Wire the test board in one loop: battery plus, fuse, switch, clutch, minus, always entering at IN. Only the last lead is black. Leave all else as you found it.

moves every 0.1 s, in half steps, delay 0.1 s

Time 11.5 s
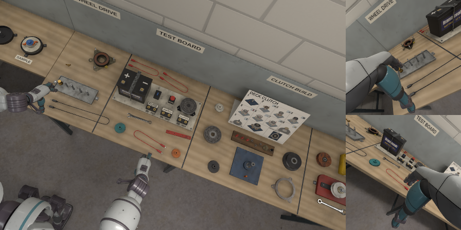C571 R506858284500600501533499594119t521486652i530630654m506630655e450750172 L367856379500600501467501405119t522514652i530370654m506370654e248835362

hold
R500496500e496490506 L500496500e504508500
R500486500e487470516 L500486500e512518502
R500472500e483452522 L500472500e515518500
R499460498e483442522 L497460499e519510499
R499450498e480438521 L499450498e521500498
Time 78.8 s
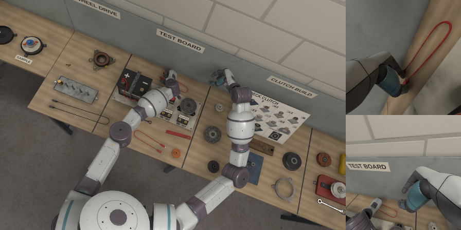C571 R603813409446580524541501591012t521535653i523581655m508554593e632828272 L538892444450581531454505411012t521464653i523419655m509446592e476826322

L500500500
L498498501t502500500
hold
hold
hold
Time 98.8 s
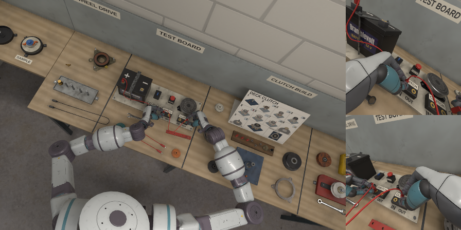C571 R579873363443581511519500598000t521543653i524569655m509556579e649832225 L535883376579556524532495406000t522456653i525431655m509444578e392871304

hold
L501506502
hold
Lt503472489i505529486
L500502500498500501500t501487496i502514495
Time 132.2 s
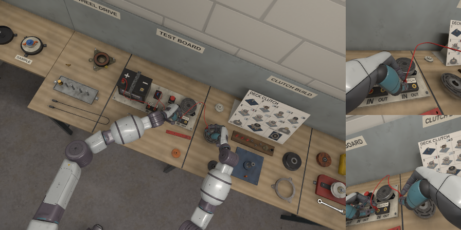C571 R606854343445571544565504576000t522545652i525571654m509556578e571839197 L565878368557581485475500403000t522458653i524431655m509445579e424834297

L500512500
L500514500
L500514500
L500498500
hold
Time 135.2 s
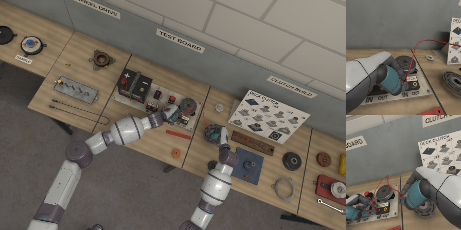C571 R606854343445571544565504576000t522545652i525571654m509556578e571839197 L564881369557581486475500403001t522459653i524431655m509445579e424836297

R473500498500498500500 L488476503t501500500
R445504497 L476456505t501500500i500499500e475476512
R418508494500496500500 L462438507t501503500i500496500m500500501
R400510493500494500500 L448432506t500507500i499490500m500500502
R393516498500494500500 L429442505497502499500t499506500m500501509
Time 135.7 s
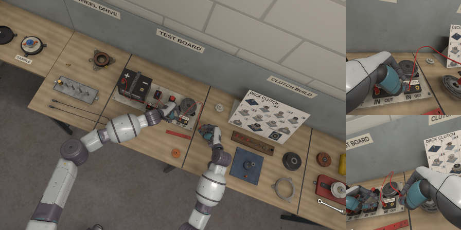C571 R590856342444571542563503578000t522545652i525571654m509556578e570848193 L557869370557581486476501403006t523462653i524426655m509445580e415831300

R391516503501494502500 L413460503497504499500t499503500m500501506
R390518510499494503500 L402476503499506498500t499500500m500503506e400490508
R392518516499494503500 L400478504m499500506e400488504
R395520523500494500500 L399482506499504498500m499500506e402490499
R402526531500494500500 L401486506m500498505e407492494
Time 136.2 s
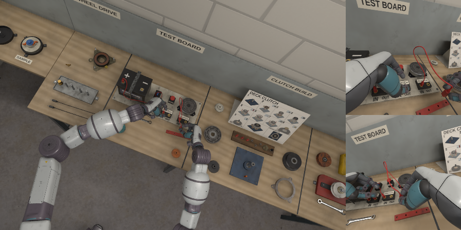C571 R561860346442571540559504580000t522545652i525571654m509556578e563857193 L531860371558580485473501404011t522465653i523420655m508446590e389828302

R430532550 L400496508497506499500e412494490
R463536573501496502500 L401500512497506499500e417494488
R500538584 L405504517e423494486
R527538584 L414508516499504498500e431496485
R536524567 L434504512
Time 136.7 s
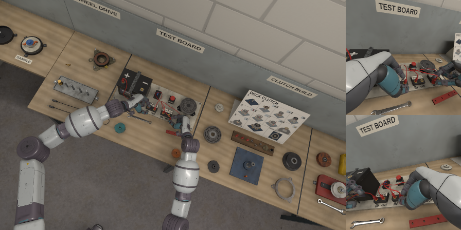C571 R553870364439570537556505582000t522545652i525571654m509556578e552851210 L506860375559579482470501405012t522465653i523420655m509445593e367827299

R528516547 L452502509
R515510522 L475500502498502501500
R507504508t501514496
hold
hold
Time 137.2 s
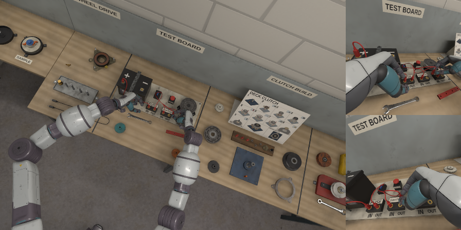C571 R557872370440570538557504582000t522545653i525571654m509556578e547844217 L499860375558579481468500405012t522465653i523420655m509445593e363826297

R502500499
hold
hold
R488508503
R476516505
R473518507
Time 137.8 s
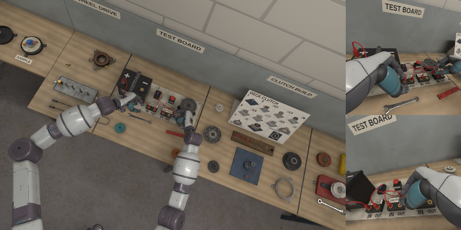C571 R556873370440570538557504582000t521545653i525571654m509556578e547845217 L499860376558579481468500405012t522465653i523420655m509445593e363826297

R479514506
R486508503
hold
hold
hold
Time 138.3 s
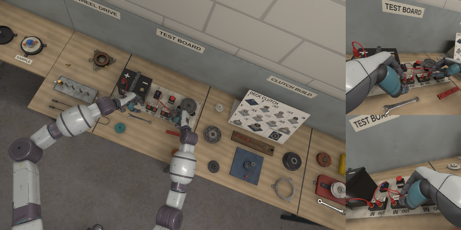C571 R551876372440570538557504582000t521545653i525571654m509556578e545847217 L499860376558579481468500405012t522465653i523420655m509445593e363826297

R502502499
R502506499
R500510500
R500510500
R500510500
R500512500
